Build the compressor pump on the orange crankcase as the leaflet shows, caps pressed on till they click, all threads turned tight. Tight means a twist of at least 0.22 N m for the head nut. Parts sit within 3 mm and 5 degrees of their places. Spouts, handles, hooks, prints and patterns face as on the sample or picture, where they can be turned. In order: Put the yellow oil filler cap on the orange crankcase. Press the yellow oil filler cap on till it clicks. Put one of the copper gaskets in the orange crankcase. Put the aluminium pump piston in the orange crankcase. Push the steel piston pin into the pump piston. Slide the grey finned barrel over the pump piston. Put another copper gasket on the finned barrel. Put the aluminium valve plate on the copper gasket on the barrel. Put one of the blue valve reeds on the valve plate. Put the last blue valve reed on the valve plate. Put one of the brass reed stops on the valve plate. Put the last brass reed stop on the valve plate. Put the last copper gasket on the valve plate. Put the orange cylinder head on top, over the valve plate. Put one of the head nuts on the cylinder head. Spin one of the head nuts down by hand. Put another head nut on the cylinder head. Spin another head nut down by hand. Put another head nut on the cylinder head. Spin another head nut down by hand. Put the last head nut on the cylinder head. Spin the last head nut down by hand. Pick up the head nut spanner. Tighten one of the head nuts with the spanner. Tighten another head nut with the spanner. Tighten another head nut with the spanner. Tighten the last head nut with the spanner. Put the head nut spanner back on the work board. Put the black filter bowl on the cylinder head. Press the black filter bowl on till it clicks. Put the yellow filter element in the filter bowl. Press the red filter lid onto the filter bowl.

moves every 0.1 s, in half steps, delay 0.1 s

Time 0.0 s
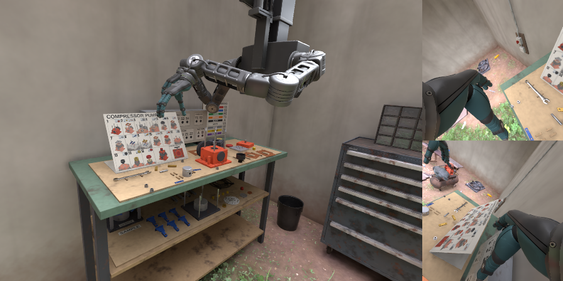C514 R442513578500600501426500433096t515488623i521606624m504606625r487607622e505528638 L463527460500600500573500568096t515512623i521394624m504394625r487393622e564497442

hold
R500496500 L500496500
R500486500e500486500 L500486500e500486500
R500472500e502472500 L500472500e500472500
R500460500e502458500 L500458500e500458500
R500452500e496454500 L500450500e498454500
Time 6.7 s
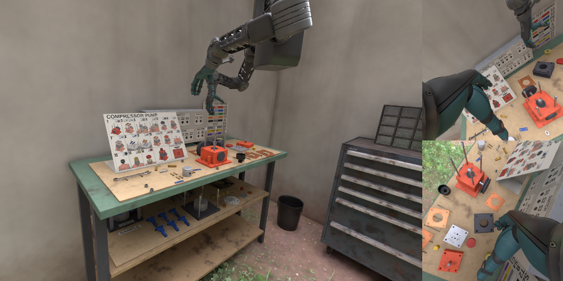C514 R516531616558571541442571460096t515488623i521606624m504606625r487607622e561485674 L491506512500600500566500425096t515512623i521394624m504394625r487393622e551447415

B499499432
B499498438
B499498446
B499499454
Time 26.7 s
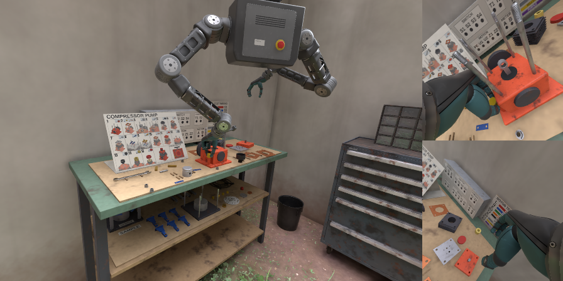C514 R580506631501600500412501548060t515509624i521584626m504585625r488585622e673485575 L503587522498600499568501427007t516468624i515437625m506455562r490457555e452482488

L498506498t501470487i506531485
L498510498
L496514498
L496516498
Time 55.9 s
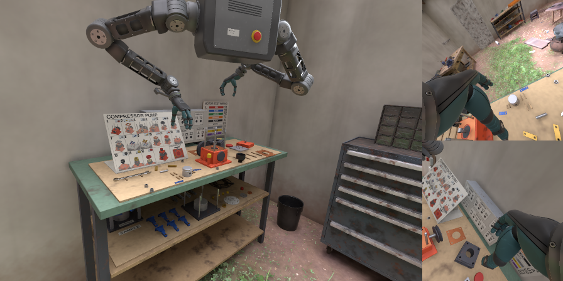C514 R526506596501600500406501535060t515509624i521584626m504585625r488585622e626485554 L462547502501600500423501564096t515512623i524394624m506394626r490459565e379450486

B476562526
B479559524
B481554521
B484547519
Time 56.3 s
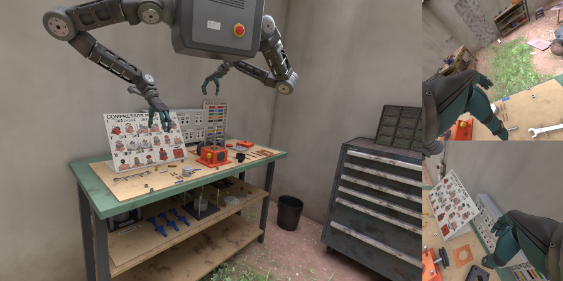C514 R497506578501600500404501528060t515509624i521584626m504585625r488585622e601485543 L440547479501600500419501559096t515512623i524394624m506394626r490459565e359450457

B488538516
B491530512
B494520508
B497511504
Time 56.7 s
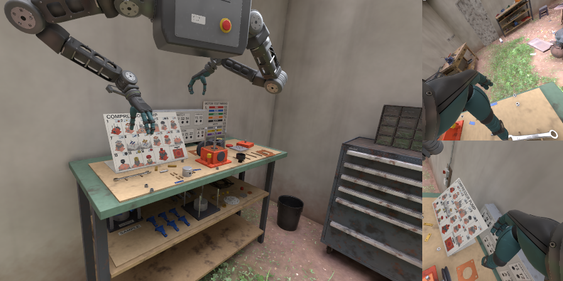C514 R480506566501600500403501523060t515509624i521584626m504585625r488585622e585485536 L428547465501600500416501555096t515512623i524394624m506394626r490459565e348450438

hold
hold
hold
hold
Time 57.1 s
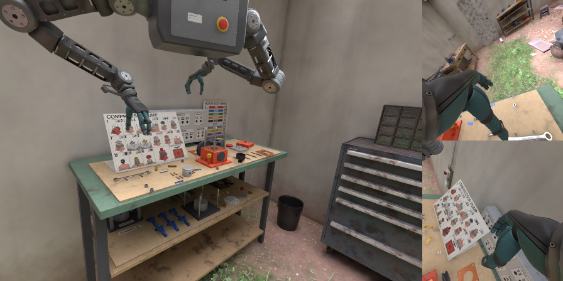C514 R477506564501600500403501523060t515509624i521584626m504585625r488585622e582485535 L426547462501600500416501554096t515512623i524394624m506394626r490459565e346450436

hold
L508504504500492500500t500493501i500510501m500507499
L518510510500484500500t500488501i500515501m500512499
L534520519500470500500t500487501i500513500m500512500
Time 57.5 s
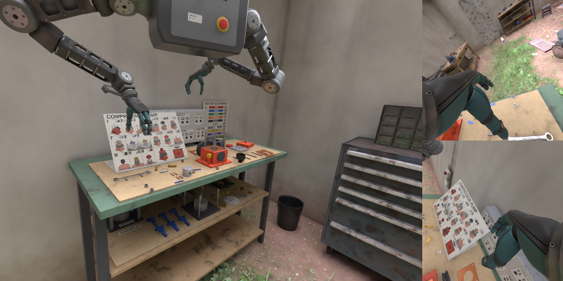C514 R477506564501600500403501523060t515509624i521584626m504585625r488585622e582485535 L427548463501600500413501550088t515506624i524404626m506401625r490459565e346451436

L545528525502458502500t500487500i500511500m500513500
L555534529502448502500t500494500i500506500m500511500
L561538534500446502500t500494500i500505500m500505500
L565544534500444500500i500501500
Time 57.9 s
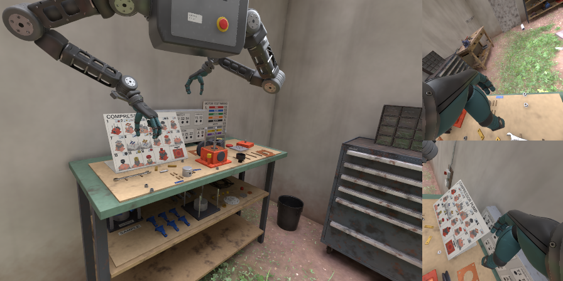C514 R477506564501600500403501523060t515509624i521584626m504585625r488585622e582485535 L436553468499600501403499523066t515495624i524414625m506414625r490459565e347456438

L567546534500444500500t500489500i500505500m500503500r500500499
L567548532500444500500t500496500i500503500m500502500r500501500
L567550536502444500500t500488499i499506500m500508499r500500498
L567554534502444500500t500504500i500498500m500499500r500500501
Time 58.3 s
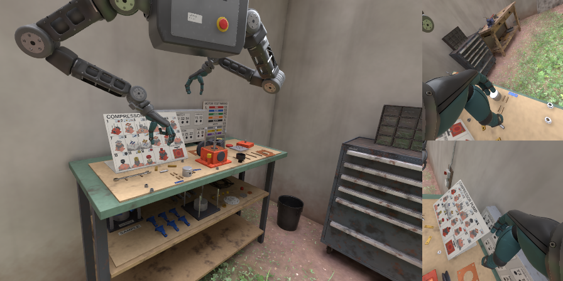C514 R477506564501600500403501523060t515509624i521584626m504585625r488585622e582485535 L451564476499600500402499479053t515486624i524419625m506417625r490460565e356474438

L567556534500444500500t500505500m500498500
L567560534500442500500
L567562536502442502500
L563564534502446502500
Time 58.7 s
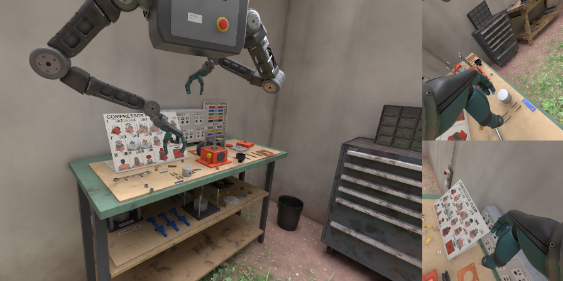C514 R477506564501600500403501523060t515509624i521584626m504585625r488585622e582485535 L465576483500600500418500443059t515490624i524416625m506416625r490460566e374491428

L557562532500450502500
L543548523500462502500
L528532513500474502500
L510516506
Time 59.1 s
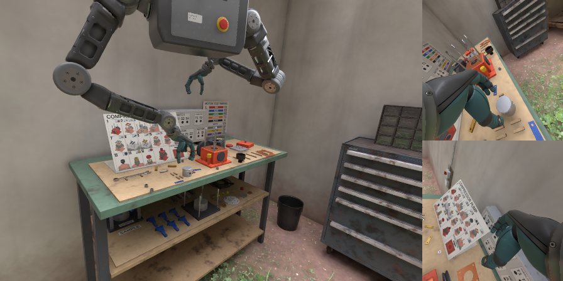C514 R477506564501600500403501523060t515509624i521584626m504585625r488585622e582485535 L474585487499600499436499424060t515491624i524416625m506416625r490460566e390499421

L502506502502496500500
hold
hold
L504506498500514500500
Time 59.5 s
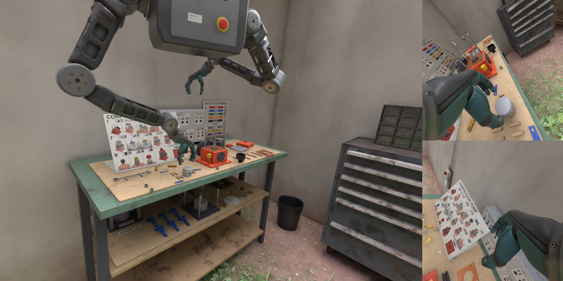C514 R477506564501600500403501523060t515509624i521584626m504585625r488585622e582485535 L475587488499600500438499421060t515491624i524416625m506416625r490460566e394501419

L506510496500528500500
L504514498500536500500
L504514494500536500500
L504516494500532500500
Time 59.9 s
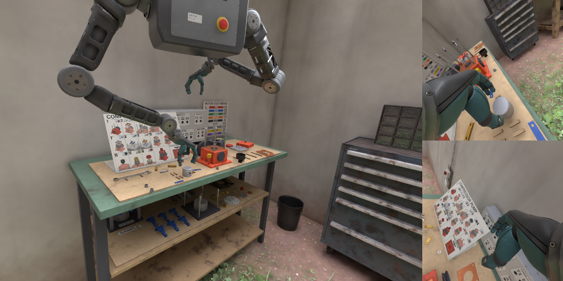C514 R477506564501600500403501523060t515509624i521584626m504585625r488585622e582485535 L476589487499600500425499434060t515491624i524416625m506416625r490460566e390501426

L504518494500528500500
L504522496498518500500
L502528500
L502530500500502500500
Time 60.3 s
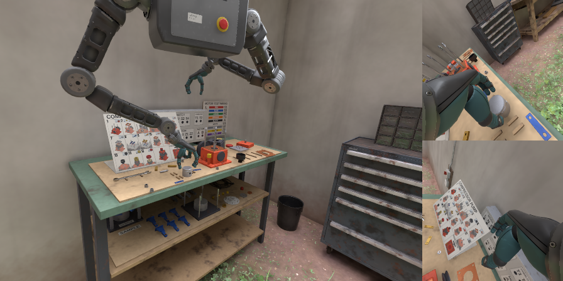C514 R477506564501600500403501523060t515509624i521584626m504585625r488585622e582485535 L477593487499600500415499447060t515491624i524416625m506416625r490460566e387501436

L500530500500502500500
L500518498
hold
hold
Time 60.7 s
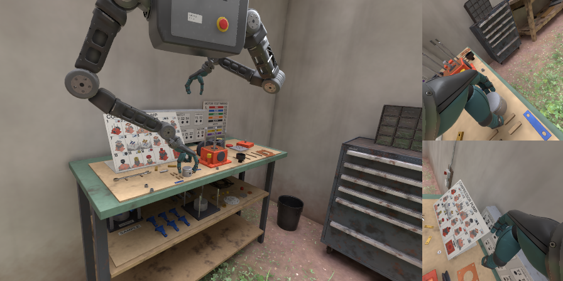C514 R477506564501600500403501523060t515509624i521584626m504585625r488585622e582485535 L477598487499600500414499448060t515491624i524416625m506416625r490460566e389502438

L498502500
hold
Lt500494500i500505500m500505500
hold
Li500505500m500505500
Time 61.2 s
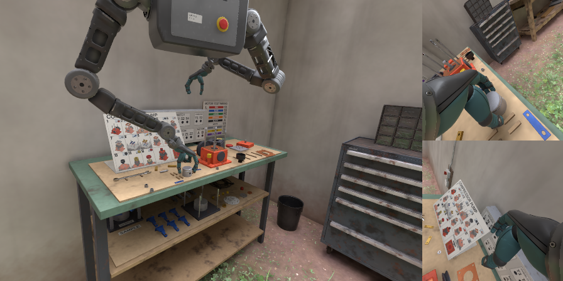C514 R477506564501600500403501523060t515509624i521584626m504585625r488585622e582485535 L477598487499600500414499448058t515490624i524417625m506416625r490460566e389502438

Lt500496500i500505500m500505500
Lt500496500i500505500
Li500505500m500504500
Lt500496500i500502500m500504500
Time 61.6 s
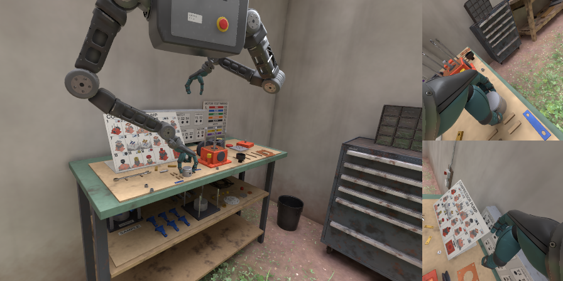C514 R477506564501600500403501523060t515509624i521584626m504585625r488585622e582485535 L477598487499600500414499448044t515483624i524425625m506424625r490460566e389502438

Lt500501500i500499500m500504500
Lt500497500i500502500m500501500
L500500500t501488498i499506499m500504499r500500498
Lt501480496i499510498m500507498r500500497
Lt501479495i499510498m500508497
Lt501479496i499511498m500510497r500500497
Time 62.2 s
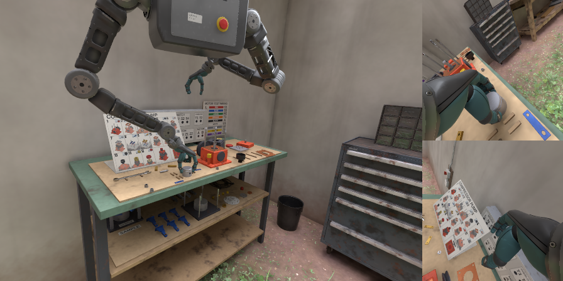C514 R477506564501600500403501523060t515509624i521584626m504585625r488585622e582485535 L477598487499600500414499448040t515481624i524426625m506425625r490459564e389502438

Lr500500497
L500498500
L500490500r500499497
L500480500
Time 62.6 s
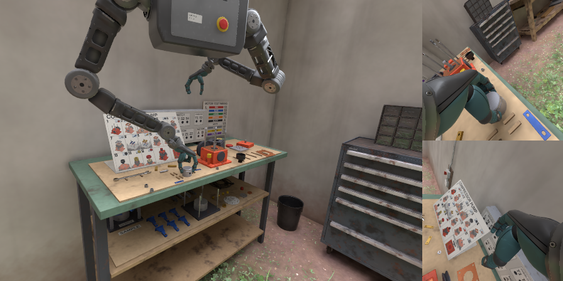C514 R477506564501600500403501523060t515509624i521584626m504585625r488585622e582485535 L477598487499600500414499448040t515481624i524426625m506426625r490459561e389502438

L500466500
L502454500r500499497
L500450500e478488497
L500454500e480488499
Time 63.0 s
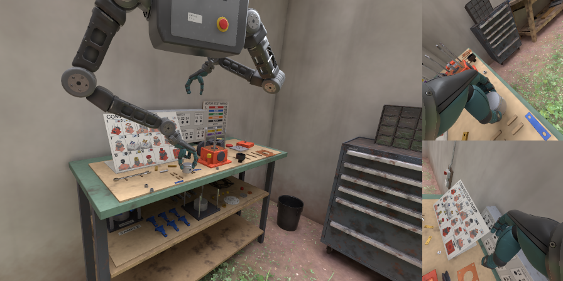C514 R477506564501600500403501523060t515509624i521584626m504585625r488585622e582485535 L477590487499600500414499448040t515481624i524426625m506426625r490458557e385500437

L500466500e486492500
L500478500
L500490500
hold
